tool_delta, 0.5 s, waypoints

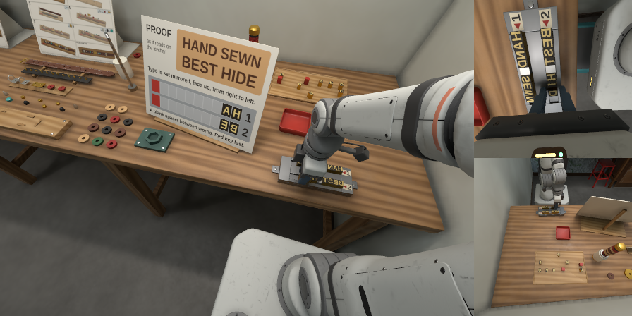R 185 503 284, 0 100 1, -23 1 -97, 26. Base. Camera 541, 0 83 56, 100 0 0

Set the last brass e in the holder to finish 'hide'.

R501475474499500496500 B500500500
